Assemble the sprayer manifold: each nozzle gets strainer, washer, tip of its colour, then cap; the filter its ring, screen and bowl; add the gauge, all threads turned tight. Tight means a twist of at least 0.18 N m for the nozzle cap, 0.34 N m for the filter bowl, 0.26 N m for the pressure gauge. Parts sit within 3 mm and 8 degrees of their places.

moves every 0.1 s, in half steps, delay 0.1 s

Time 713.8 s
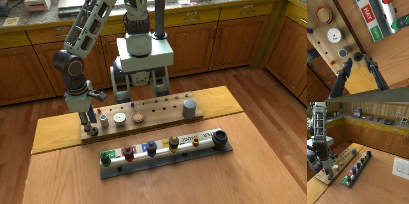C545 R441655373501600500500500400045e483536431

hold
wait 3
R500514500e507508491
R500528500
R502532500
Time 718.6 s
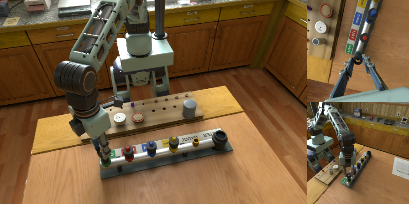C545 R460640336500600500572500430033e485549417

R500520500
R500518500
R500512500
hold
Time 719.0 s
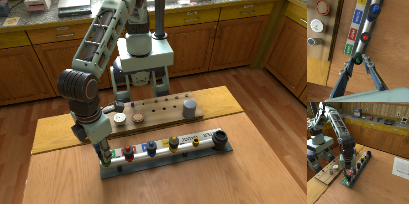C545 R461645336501600500572499431033e485550417

R500502500500500502500
hold
R500502500500506502500
R500502500500530502500
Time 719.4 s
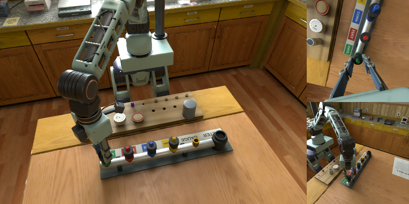C545 R461645336501600500571499430033e485550417

R500502500500558502500
R500502500500584502500
R500502500500602500500e525512492
R500500500500612500500
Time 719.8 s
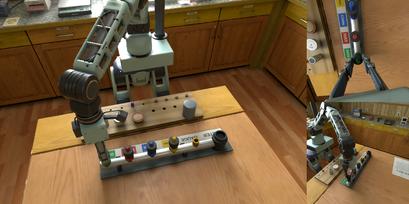C545 R461645336500600499529499404033e487551416

R500500500500612502500
R500500500500610500500e525514492
R500500500500608500500
R500500500500612500500
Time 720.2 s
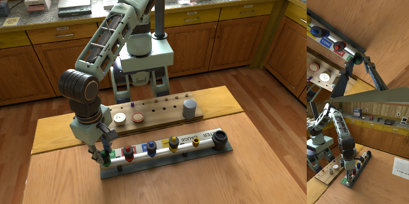C545 R461645336501600500447500415033e493553415

R500500500500610500500e523518490
R500500500500610500500
R500500500500610500500
R498500500500610500500e521520491
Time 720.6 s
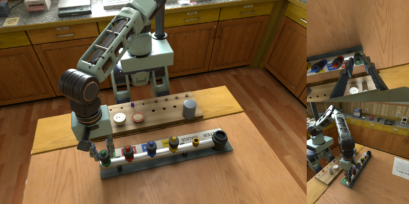C545 R461645336500600499401500484033e498557413

R498500500500610500500
R500500500500610500500
R500500500500608500500
R500500500500608500500e519522493
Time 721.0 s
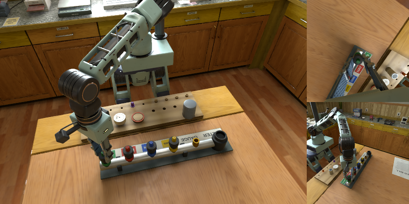C545 R461645336501600500423501563033e502561412

R498500500500610500500
R500500500500612500500
R500500500500612500500e515520494
R500500500500610500500
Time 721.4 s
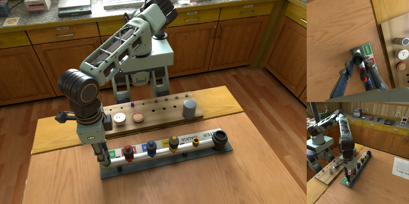C545 R461645336501600500495500600033e505565410

R500500500500610502500
R500500502500612502500e517522495
R500500502500610500500
R500500500500610500500
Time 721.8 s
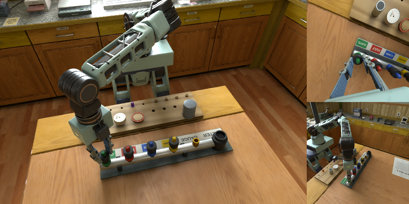C545 R461645336501600500572499569033e509569409

R500500500500608502500e511522494
R500500500500606502500
R500500500500596502500
R500500500500572502500e508514497
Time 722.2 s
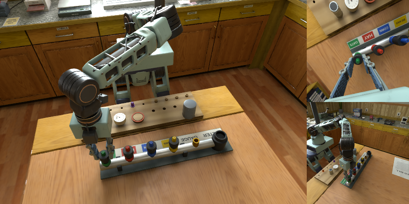C545 R461645336501600500600499496033e510574408

R500500500500548500510
R500500500500526500500
hold
hold
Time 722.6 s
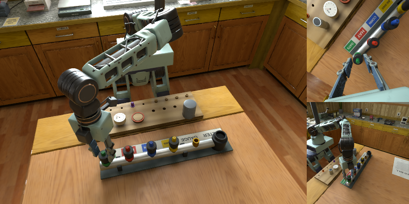C545 R461645336501600500594499466043e511575407

R500500500500494502500
R500500500500470500500
R500500500500444500500e498494502
R498500500500420500500
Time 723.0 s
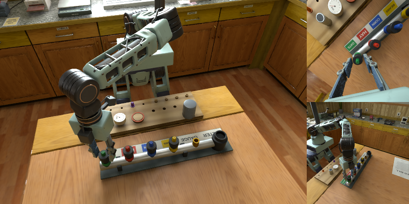C545 R461645336501600500598499481043e511575408

R500500500500402500500
R500500500500394500500e492484503
R500500500500394500500
R502500500500394500500
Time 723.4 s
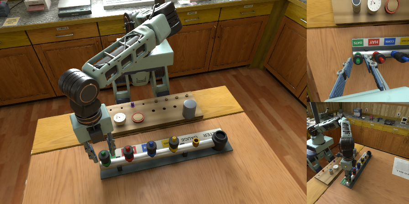C545 R461646336500600500585500552043e510572408

R500498500500392500500e491482505
R498500500500396500500
R500500500500394500500
R500500500500392500500e486482504
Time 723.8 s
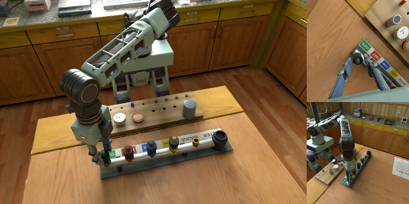C545 R461646336500600500521500598043e508568410

R500500500500392500500
R500500500500394500500
R500498500500394500500e484484504
R500500500502396500500
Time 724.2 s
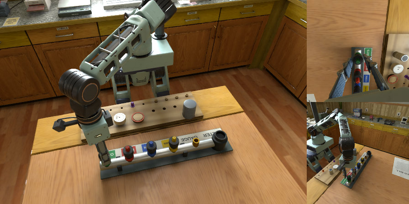C545 R460645336500600499443501582043e504563411

R500500500502396500500
R498498500500394500500e485482506
R500498500500394500500
R502502500500394500500
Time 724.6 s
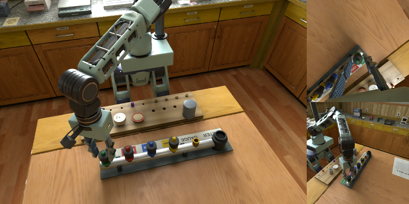C545 R460645336500600500401500515043e501559412

R500500500500394500500e481484507
R500498502500396500500
R500500500500396500500
R500500500500394500500e480488503
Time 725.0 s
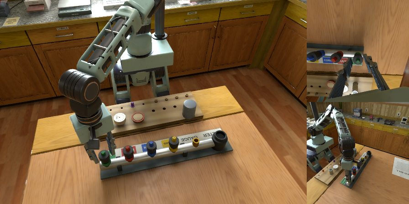C545 R461645336500600500421500439043e496556414

R500500498500394500500
R500500500500400500500
R498500500500408500500
R500498500500430500500e488494502
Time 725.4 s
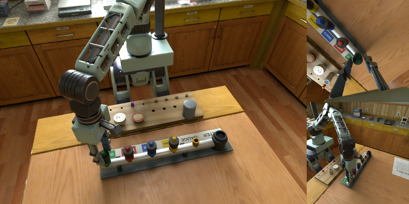C545 R460645336500600500487500401043e491553415

R502500500500456500481
R502502500500478500500
R498500500
R498498500500500500500
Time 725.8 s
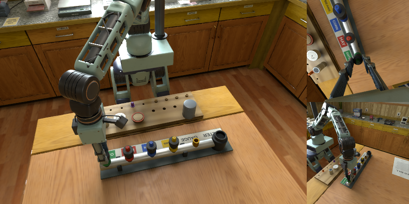C545 R461645336500600500516500401034e489552416

hold
R498498500500500500500
hold
hold
R498500500500528500500
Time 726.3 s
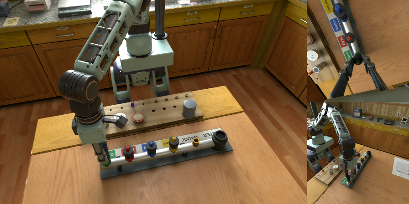C545 R461645336500600500516500401033e489552416

R498500500500560500500
R498500500500584500500
R498500500500600500500e525514492
R498500500500606500500
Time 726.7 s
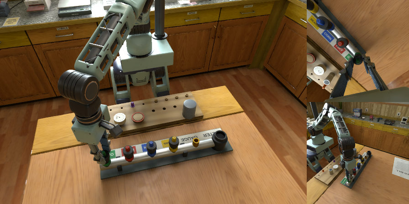C545 R461645336501600500468500405033e491553415

R500500500500608502500
R500500500500608502500
R498500500500608500500e523518492
R498500500500608500500
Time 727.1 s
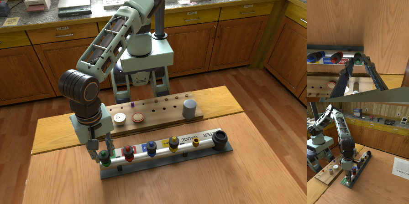C545 R461645336501600500409500458033e496556414

R500500500500608502500
R500500500500606500500
R500500500500606500500e521520491
R500500500500604500500
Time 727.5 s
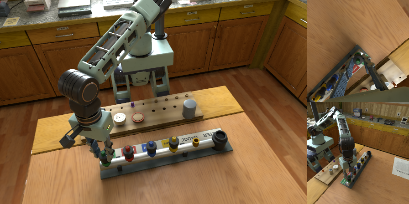C545 R461646336501600499408501539033e500559412

R500500500500604500500
R500500500500606500500e517522493
R500500500500608500500
R500500500500606500500
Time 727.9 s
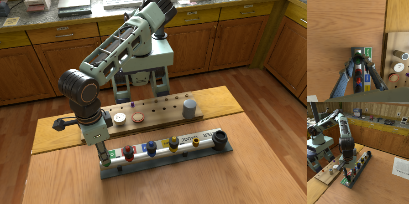C545 R460646336501600500464500593033e505564411

R500500500500604500500e515520494
R500500500500606500500
R500500500500608500500
R500500500500604500500e511520494
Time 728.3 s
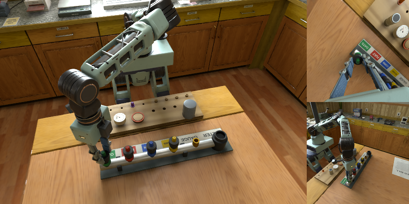C545 R460646336501600500543500590033e508568409

R500500500500606500500
R500500500500606502500
R500500500500604500500e509520495
R500500500500600500500
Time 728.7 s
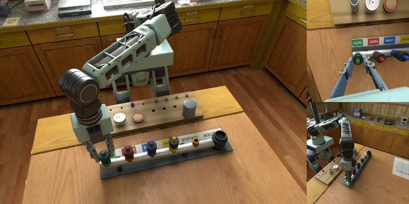C545 R461646336501600500595499531033e510572408

R500500498500590502500
R500500498500568500500
R500498498500548500510
R500498500500524500500e504510497
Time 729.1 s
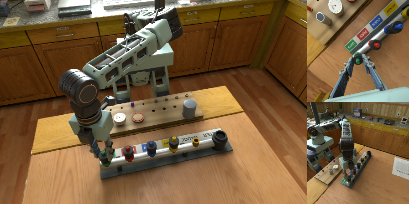C545 R461646336501600500596499472033e511575408

hold
R500502500
R500502500500494500500
R500500500500470500500
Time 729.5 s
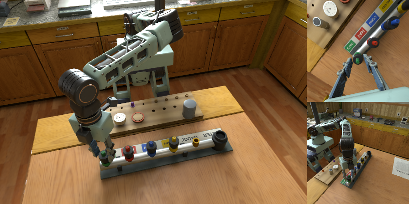C545 R461646336501600500594499466043e511576407

R500500500500440500500
R498500500500412500500
R500500500500394500500e495484505
R500500500500388500500
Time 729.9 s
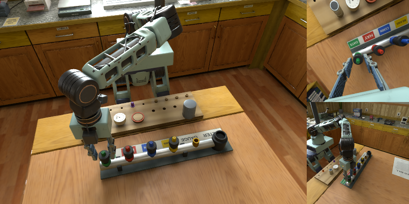C545 R460646336501600500598499518043e510574408

R500500500500386500500
R500498500500388500500e493482505
R500498500500388500500
R500502500500388500500
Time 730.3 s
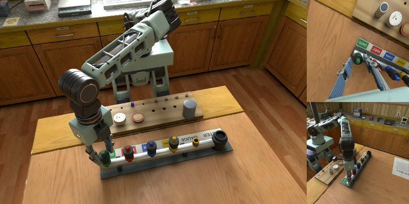C545 R461646336500600500550500587043e508569409

R500500500500388500500e489482506
R500500500500386500500
R500500500500386500500
R498500500500388500500e485482506
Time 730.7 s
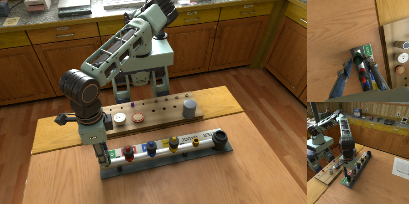C545 R461646336500600500466500594043e506565410

R500498500500390500500
R502500500502386500500
R500500500500386500500e483484505
R500500500500386500500
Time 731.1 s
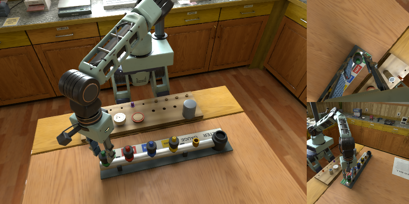C545 R460646336500600500407500536043e502561412

R500500502500388500500
R500498500500388500500
R500500500502388500500e481488505
R500500500500388500500
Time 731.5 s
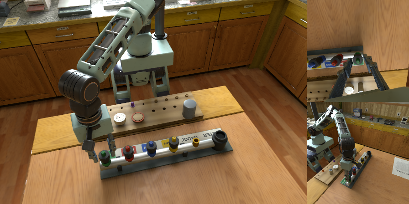C545 R460645336500600500413500452043e497556414

R500500500500388500500
R500498500500388500500e479488505
R500500500500386500500
R500502500500394500500
